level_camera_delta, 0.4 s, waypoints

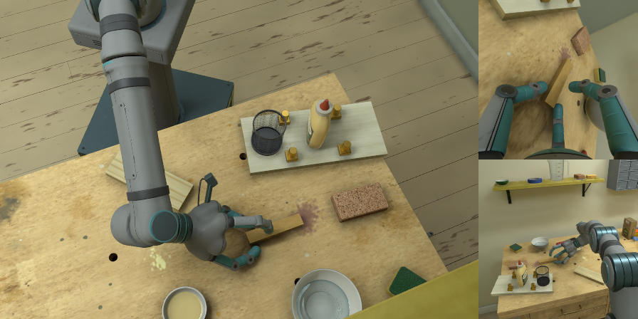R 61 972 253, 81 57 9, 41 -45 -80, 49, tips 0 -34 179, 29 17 178, -30 17 179. Camera 1003, 2 91 41, 100 -2 0

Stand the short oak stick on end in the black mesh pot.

R499501500500500500476t500513500i490494500m511493500
